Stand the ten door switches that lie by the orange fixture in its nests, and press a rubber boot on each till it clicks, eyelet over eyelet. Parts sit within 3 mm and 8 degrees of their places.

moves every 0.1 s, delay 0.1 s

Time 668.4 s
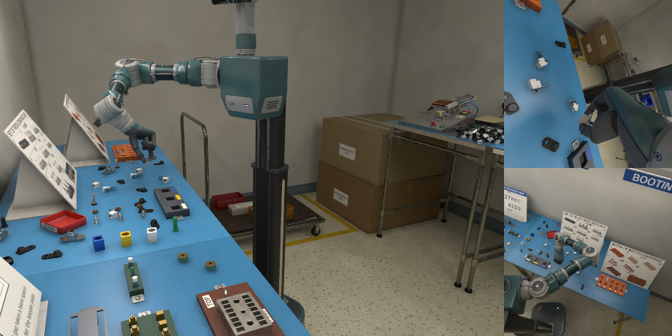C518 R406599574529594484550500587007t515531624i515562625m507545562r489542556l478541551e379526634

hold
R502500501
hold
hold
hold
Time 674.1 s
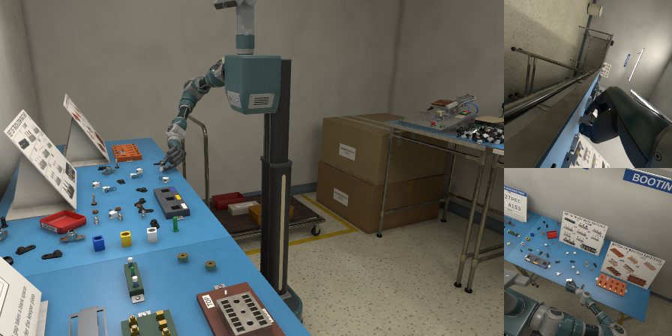C518 R411621616447544427581500441007t515531624i515562625m507545562r490543556l478541551e427554732

R501499499
hold
hold
hold
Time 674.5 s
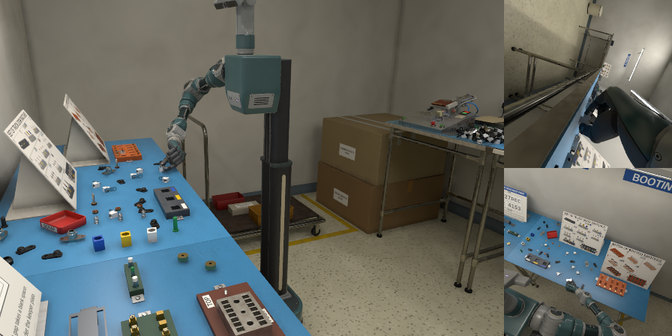C518 R411621616447544427581500441007t515532624i515562625m507545562r490543556l478541551e427554732

hold
hold
R501500500t502512496i502488496
Rt501505499i501495499
Rt500499500i500501500
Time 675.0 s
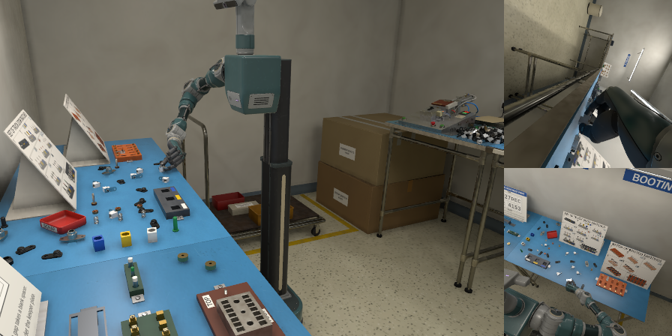C518 R411621616447544427581500441007t516531624i515562625m507545562r490543556l478541551e427554732

Rt500499500
Rt500498500i500501500
Rt500498500i500502500
Rt500495500i500504500m500500501
Ri500504500m500500502r500500503l500499501
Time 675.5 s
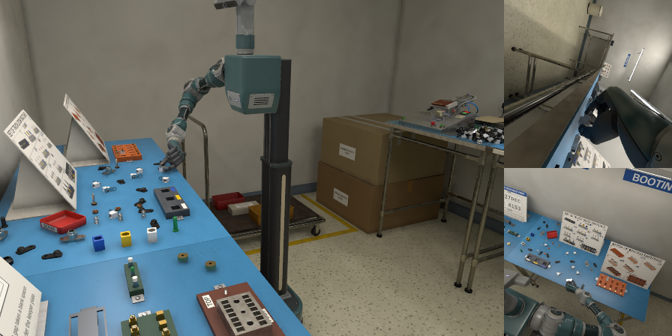C518 R411621616447544427581500441012t515528625i515565626m507545562r490543556l478541551e427554732

Rm500499506r500499504l501498505
Rm500500506r500498507l501499504
Rm500500506r500499504l501499503
R506498506m500500503r500500503l500500502
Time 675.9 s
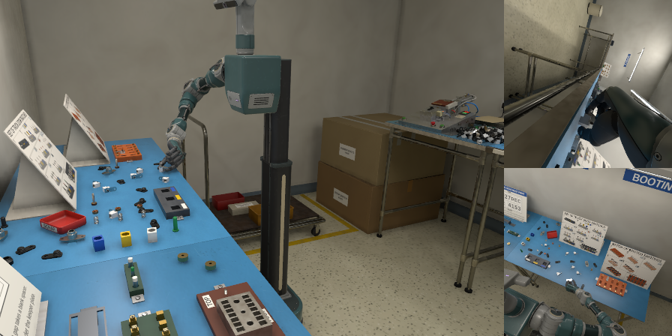C518 R411621616447544427581500441017t515525624i515569626m507544568r490541562l478540555e427554732

R512496513m500500502r500500502
R512492513502500499500m499500502r500500502l500500502
R508488507505500496500
R503486502507500495500m500500502r500499501l501500502
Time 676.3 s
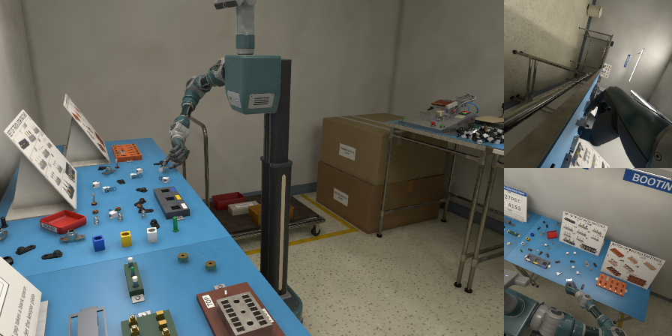C518 R414619620447546428581500441017t515525624i515569626m506544572r490541564l478539557e429551735

R501486500508500495500m500500502r500499501
R502486501507500495500l501500502e489476498
R502487500507496494500m500499501r500499501e489479496
R500491499508490494500e485481492
